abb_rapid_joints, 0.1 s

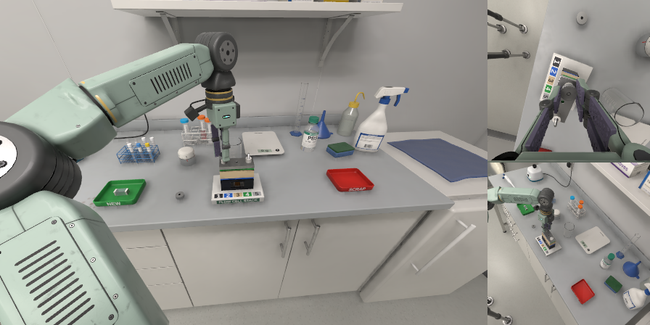R joints -35 122 73 91 57 104 -156, 667 -152 149, 0 0 -100, 100 4 0, 24. Torso joints 573. Base. Camera 237 -34 421, 76 -32 -57, -39 -92 0
MoveAbsJ [-35.4,121.8,73.2,90.7,57.0,103.8,-156.5], vmax, fine, tool0;
g_MoveTo 24.3;
Set_torso [573.3];
Set_base [0.0,0.0,0.0];

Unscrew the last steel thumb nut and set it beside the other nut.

MoveAbsJ [-35.4,121.8,73.2,90.7,56.9,103.8,-156.7], vmax, fine, tool0;
g_MoveTo 18.5;
Set_base [-0.1,0.0,0.0];
